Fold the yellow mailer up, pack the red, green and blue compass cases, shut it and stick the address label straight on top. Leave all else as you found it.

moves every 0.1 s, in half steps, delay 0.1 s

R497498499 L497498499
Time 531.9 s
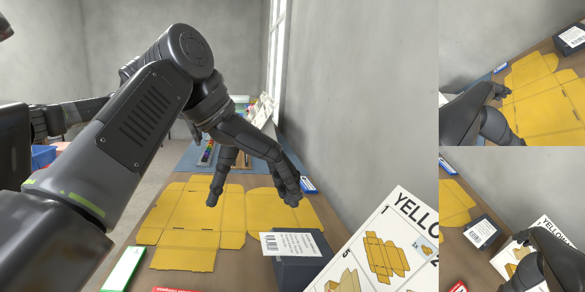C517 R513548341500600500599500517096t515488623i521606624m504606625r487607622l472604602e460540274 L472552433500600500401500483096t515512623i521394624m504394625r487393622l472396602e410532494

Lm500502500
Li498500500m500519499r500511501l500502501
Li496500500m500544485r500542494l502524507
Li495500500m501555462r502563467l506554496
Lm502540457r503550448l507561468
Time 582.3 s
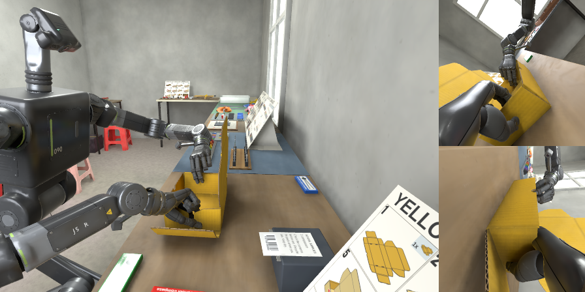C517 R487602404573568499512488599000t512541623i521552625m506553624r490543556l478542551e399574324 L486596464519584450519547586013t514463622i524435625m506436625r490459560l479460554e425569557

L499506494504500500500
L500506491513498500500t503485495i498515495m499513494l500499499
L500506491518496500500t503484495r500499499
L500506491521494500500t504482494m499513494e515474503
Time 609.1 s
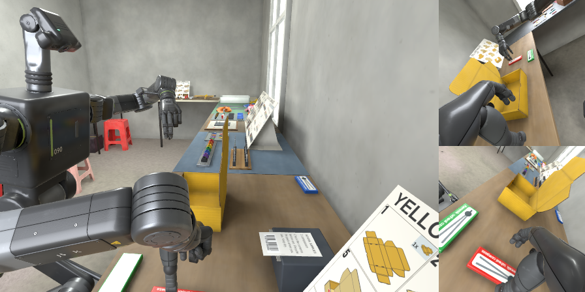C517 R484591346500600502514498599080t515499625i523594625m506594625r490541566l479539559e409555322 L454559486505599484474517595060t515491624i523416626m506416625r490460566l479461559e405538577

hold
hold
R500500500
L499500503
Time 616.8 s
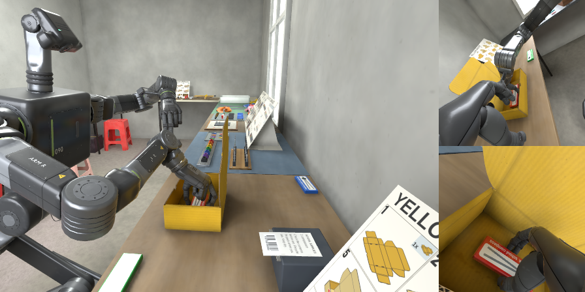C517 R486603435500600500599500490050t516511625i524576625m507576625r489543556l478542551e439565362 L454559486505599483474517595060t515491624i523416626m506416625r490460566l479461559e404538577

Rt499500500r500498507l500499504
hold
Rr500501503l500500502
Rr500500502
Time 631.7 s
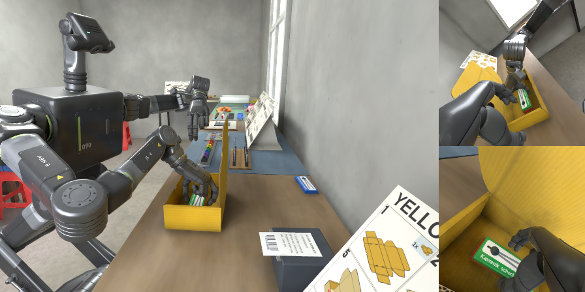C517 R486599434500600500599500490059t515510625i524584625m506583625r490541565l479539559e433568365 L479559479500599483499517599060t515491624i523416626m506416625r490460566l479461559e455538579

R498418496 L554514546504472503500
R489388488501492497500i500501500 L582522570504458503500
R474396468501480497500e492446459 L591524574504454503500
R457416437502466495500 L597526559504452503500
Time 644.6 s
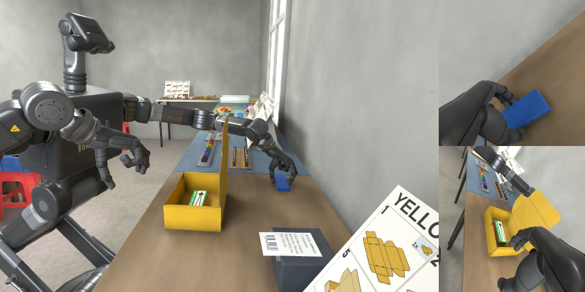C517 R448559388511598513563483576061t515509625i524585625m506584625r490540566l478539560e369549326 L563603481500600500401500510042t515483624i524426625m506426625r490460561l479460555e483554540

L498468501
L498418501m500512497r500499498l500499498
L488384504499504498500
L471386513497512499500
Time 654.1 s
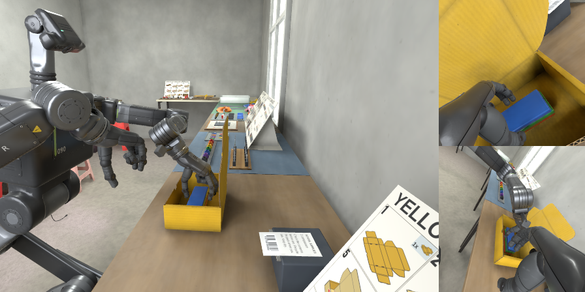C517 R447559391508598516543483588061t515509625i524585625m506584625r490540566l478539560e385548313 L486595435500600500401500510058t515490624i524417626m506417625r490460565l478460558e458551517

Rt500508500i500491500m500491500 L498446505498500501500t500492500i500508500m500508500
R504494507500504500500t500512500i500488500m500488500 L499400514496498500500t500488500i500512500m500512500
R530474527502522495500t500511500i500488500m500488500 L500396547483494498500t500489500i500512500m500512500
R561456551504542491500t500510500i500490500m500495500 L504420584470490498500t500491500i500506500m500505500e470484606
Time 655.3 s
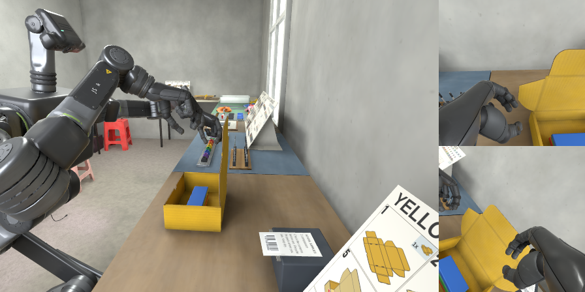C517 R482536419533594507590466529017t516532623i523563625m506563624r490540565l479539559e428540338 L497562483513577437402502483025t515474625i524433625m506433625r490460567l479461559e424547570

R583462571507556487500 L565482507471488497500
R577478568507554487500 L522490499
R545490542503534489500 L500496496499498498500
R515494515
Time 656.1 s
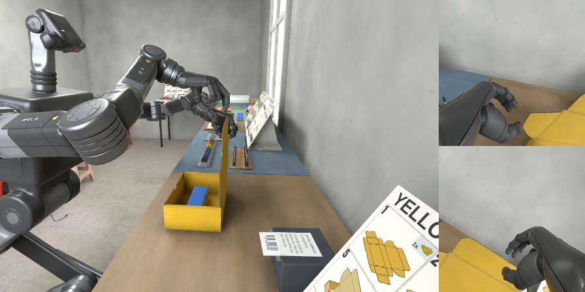C517 R500529433542591495590458490024t515528624i523566626m506566625r490540566l479539559e444529367 L509559485519564426403500476026t515474625i524433625m506433625r490460567l479461559e423549570

hold
hold
L497496495
R497496495 L496496493
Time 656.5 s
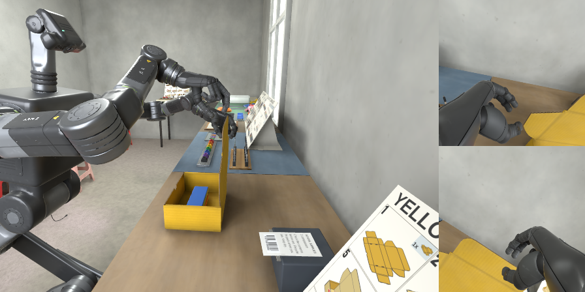C517 R500529433542591495590458490024t515528624i523566626m506566625r490540566l479539559e444528367 L509559485519564426403500475026t515474625i524433625m506433625r490460567l479461559e423549570

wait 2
R497498499
hold
R501504497
R510524497
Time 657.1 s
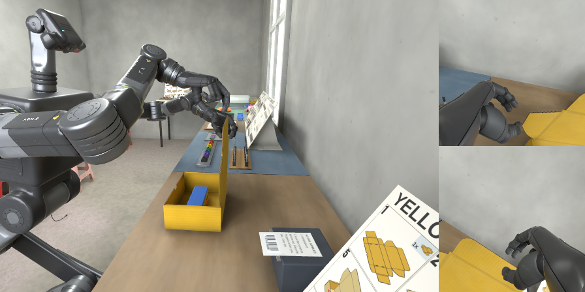C517 R500529433542591495590458491024t515528624i523566626m506566625r490540566l479539559e444528367 L508559485519564426403500476026t515474625i524433625m506433625r490460567l479461559e423549570

R519542497
R521548498
R519542497
R510524497
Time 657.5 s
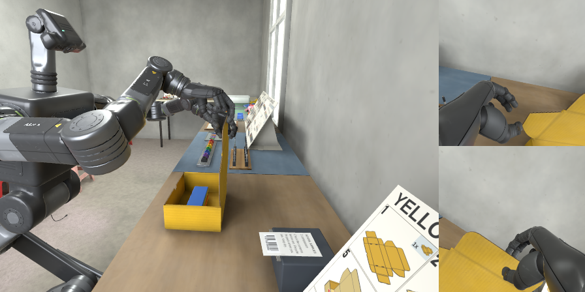C517 R505538433542591495590458490024t515528624i523566626m506566625r490540566l479539559e444533366 L509559485519564426403500476026t515474625i524433625m506433625r490460567l479461559e423549570

hold
hold
hold
Rt500503500i500495499m500496500
Rt500504500i500494499m500495500
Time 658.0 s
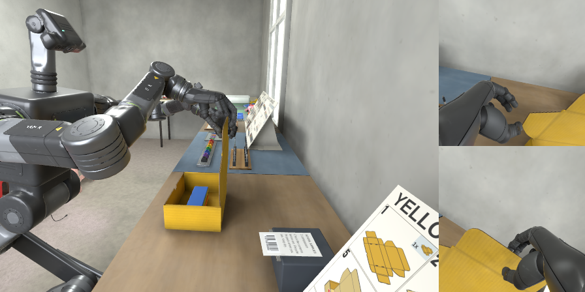C517 R505540433542591495590458490024t515528624i523566626m506566625r490540566l479539559e444535366 L508559485519564426403500476026t515474625i524433625m506433625r490460567l479461559e423549570

Rt500504500i500494500m500495500
Rt500504500i500496500m500495500
Ri500496500m500495500
Rt500503500i500495500m500495500
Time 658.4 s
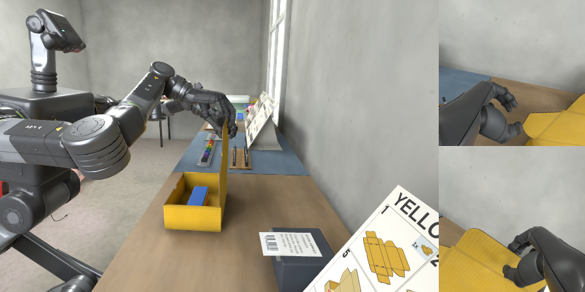C517 R505540433542591495590458490013t515532624i524559625m506560625r490540566l479539559e444535366 L508559485519564426403500476026t515474625i524433625m506433625r490460567l479461559e423549570

Rt500503500i500495500m500495500
Rt500504500i500495500m500495500
Rt500504500i500495500m500495500
Rt500504500
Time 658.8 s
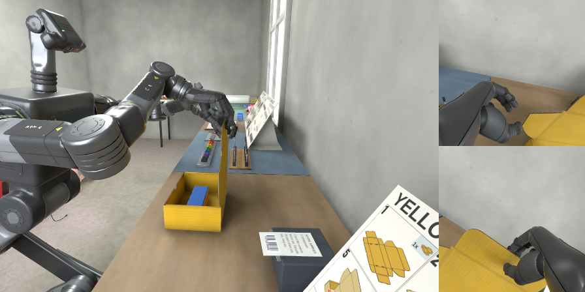C517 R505540433542591495590458490004t515536624i524554626m506554626r490540566l479539559e444535366 L508559485519564426403500476026t515474625i524433625m506433625r490460567l479461559e423549570

Rt501509497i499495498m500496498
Rt503523490i497488494m499491494r500500497l500500498
Rt505535481i495483491m498485490l501500497
Rm498485490r500500497
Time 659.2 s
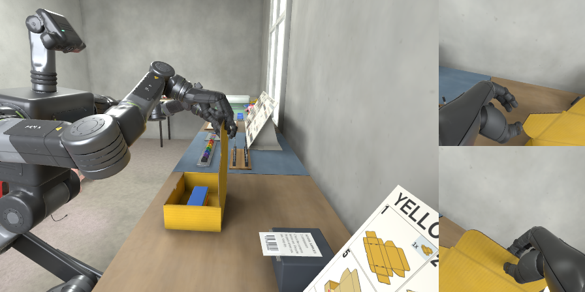C517 R505540433542591495590458490000t515537624i524551625m506552625r490540565l479539559e444535366 L508559485519564426403500476026t515474625i524433625m506433625r490460567l479461559e423549570

R492498498500498496500t505534482i494483492m498483490r500500497l501501497
R479500500498498479500r500500497
R469504501496500463500r500500497l500500498e493514479
R464510501497500456500i493483491r500501497l500500498e491518480
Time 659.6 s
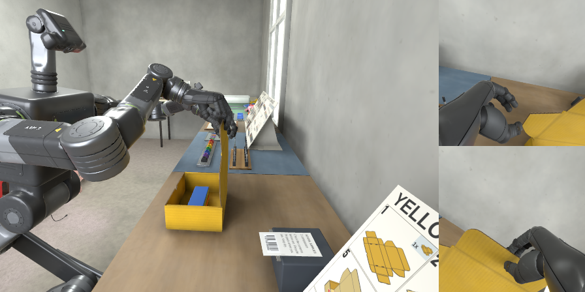C517 R504540433547588495588453491000t516539623i526551625m506551625r490540561l479540555e444537364 L509559485519564426403500476026t515474625i524433625m506433625r490460567l479461559e423549570

R464514501496500454500e493524483
R464522501495500453500r500501498l500501498e493530488
R469530501495500453500e495536491
R475538500495500453500i493482491r500501498l500501498e494538494
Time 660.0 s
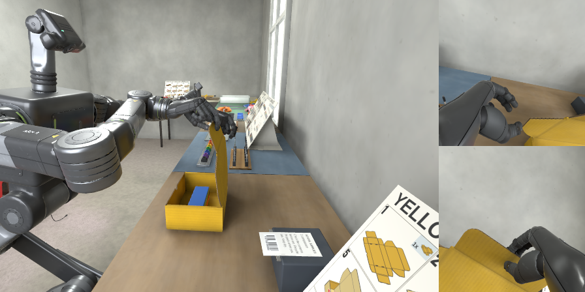C517 R498541434573568492567426493000t516539623i526551625m506551625r490541558l479540553e442541361 L508559485519564426403500476026t515474625i524433625m506433625r490460567l479461559e423549570

R482546500494500454500e495540498
R488552499494500455500e495542503
R495556498495500457500t505530484i494480490m498481489r499501499l500501500e494550506
R501558497494500455500e489568506
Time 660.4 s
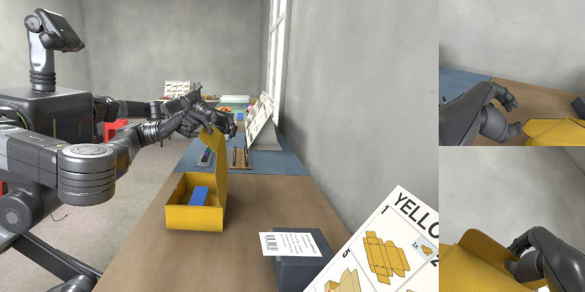C517 R493546434592538491537407496000t515541623i524552625m506553625r490542556l478541551e441548360 L508558485519564426403500476026t515474625i524433625m506433625r490460567l479461559e423549570

R505554497494502455500e480582506
R509552495494502455500e475586509
R510546497496500462500t505533482m498482490r500501500e477572508
R507536496496500480500e485544506
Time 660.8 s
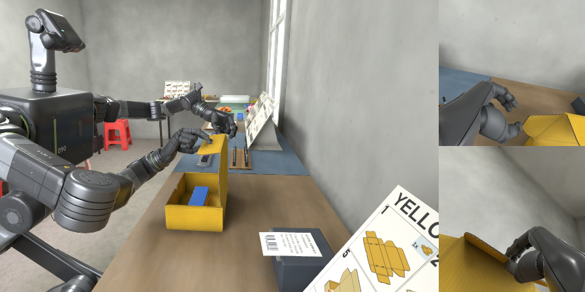C517 R494554434599504490504400499000t515539624i523552625m506552625r490542556l478542551e438563361 L508558485519564426403500475026t515474625i524433625m506433625r490460567l479461559e423549570

R507522496
hold
hold
hold
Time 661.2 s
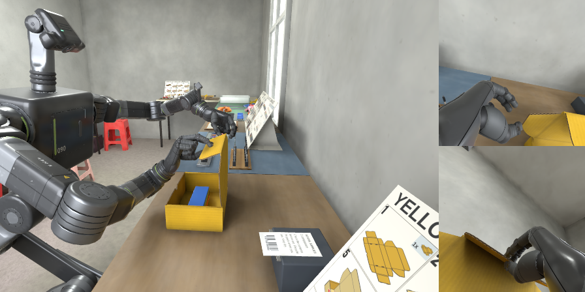C517 R494556434599492490492400500000t515540623i523552625m506553626r490543556l478542551e436567362 L508559485519564426403500476026t515474625i524433625m506433625r490460567l479461559e423549570

R503504496500502518500t503522490i497487494m499487493
R503492496502502529500t501505499i499497499m500497499
R501484497501500531500t500499500i500501500m499500500
R497478499501500531500t499499500i500501500m499501500
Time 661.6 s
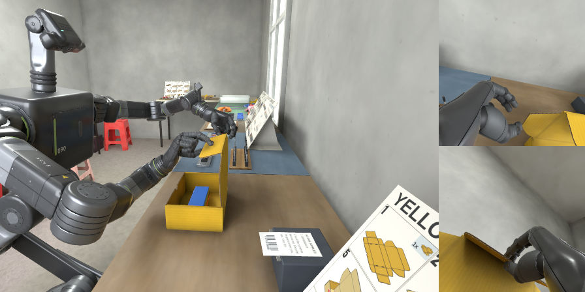C517 R494554434599503490503400499000t516538624i523553626m508554626r490543556l478542551e436567361 L508559485519564426403500476026t515474625i524433625m506433625r490460567l479461559e424550570

R483468498502502533500t500498500i500501500m499502500
R463458499504502537500t500498499i500502499m500502499e510476502
R444444496507500544500t500493500i500507499m500508499r500499502l500499501e514470509
R435438489510498549500t500489500i500513499m499512499r500500504l501498505e515472512
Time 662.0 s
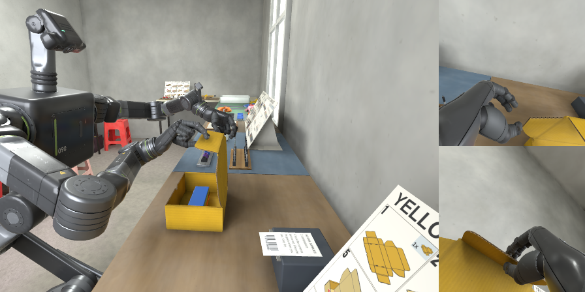C517 R489548434596528490528404497005t516536623i524556625m507557626r490543556l478542551e437563360 L509559485519564426403500476026t515474625i524433625m506433625r490460567l479461559e423549570

R453458462518494551500t500491501m499510500r500499504l500499503e500486487
R481482435527494551500i500506500m500505500r500497504l501498503e478500455
R499498417532494551500m500501500r500498504l501498503e463508434
R502502415532494551500i500499500r500499505e456508430
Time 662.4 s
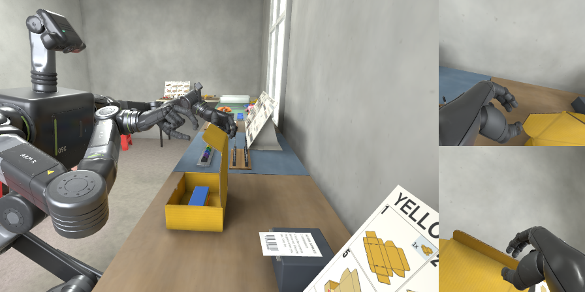C517 R481542425579561501561422485027t515526624i524568625m506568625r490540561l478539555e437560356 L508558485519564426403500476026t515474625i524433625m506433625r490460567l479461559e423549570

R503506417532492551500e453508432
R504504418533492550500l500500501e449504434
R504506418533494550500r500500501l500500501e449502439 L497498499
R505506416533494550500
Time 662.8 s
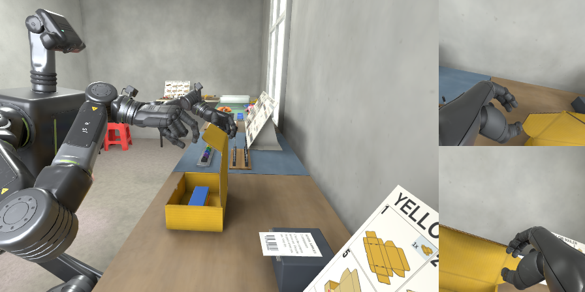C517 R481545409551583522585455474026t515526624i524567625m506568625r490540565l479538558e427562342 L508559485519564426403500476026t515474625i524433625m506433625r490460567l479461559e423550570

R507510419534494548500l500501501
R515516422536496542500 L498500496
R533530430539502527500 L500502496
R552546441544508511500 L499504494
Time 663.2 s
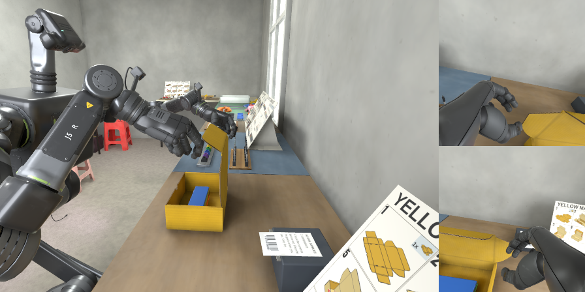C517 R483548393523586546595491470026t515526624i524567625m506568625r490540566l478539559e416563332 L508559484519564426403500476026t515474625i524433625m506433625r490460567l479461559e423549570

R572562448547518495500 L500506491
R577568457545522487500 L499506489
R550546476530516489500 L499504494
R519518492
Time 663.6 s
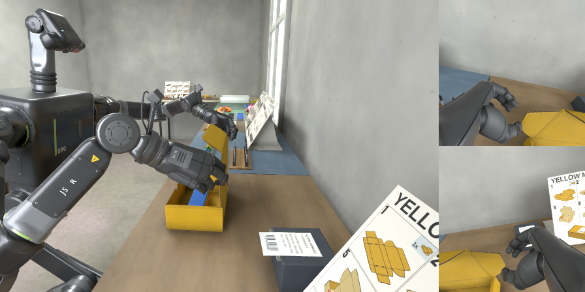C517 R498560383531566568591501458026t515526624i524567625m506568625r490540566l478539559e406576331 L509560482519565426403500476026t515474625i524433625m506433625r490460567l479461559e424550569

hold
hold
hold
hold
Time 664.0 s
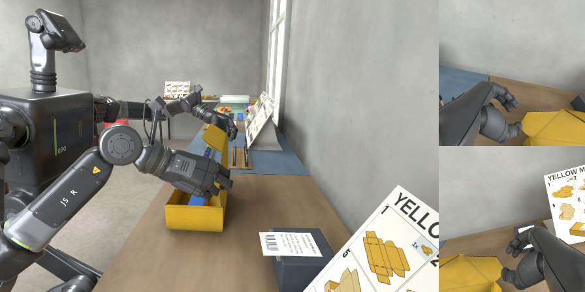C517 R499561383533564569590500457026t515526624i524567625m506568625r490540566l478539559e404579332 L509560482519564426403500476026t515474625i524433625m506433625r490460567l479461559e424550569

L500500500
R499498503 L501500502
hold
hold
hold
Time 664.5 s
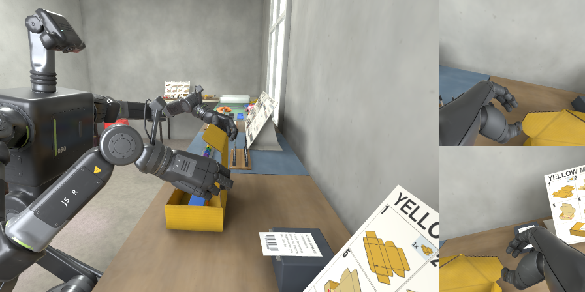C517 R499561383533564569590500457026t515526624i524567625m506568625r490540566l478539559e404579332 L509561483519564426403500476026t515474625i524433625m506433625r490460567l479461559e424551569

R502506521 L499504476
R509512543 L499510455
R514516552 L501516445
R514512547 L501514450
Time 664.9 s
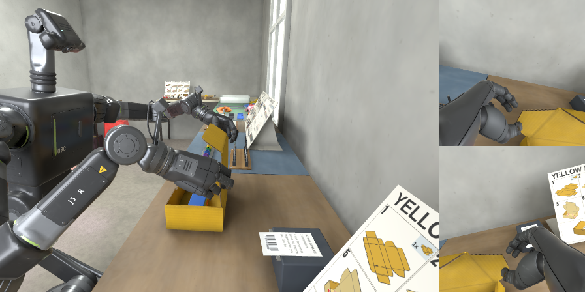C517 R500562388533564569590500457026t515526624i524567625m506568625r490540566l478539559e407580335 L509562478519564426403500476026t515474625i524433625m506433625r490460567l479461559e427552567

R505506531 L498508467
L498500488
hold
R497498499
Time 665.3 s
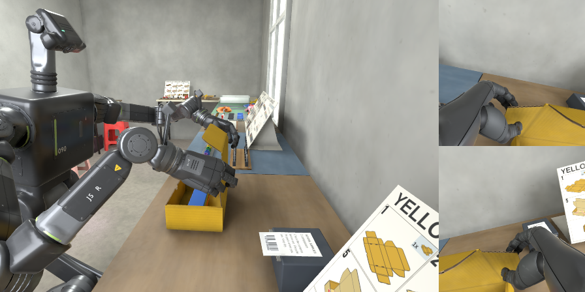C517 R502564394533564569590500457026t515526624i524567625m506568625r490540566l478539559e410582339 L509564471519564426403500476026t515474625i524433625m506433625r490460567l479461559e431555563

Rt500503500i500499500m500498500 Lt500496500i500503500m500503500
Rt500505500i500497500m500495500 Lt500494500i500505500m500505500
Lt500494500i500505500m500505500
Rt499505500i500497500m500495500 Lt500495500i500505500m500505500
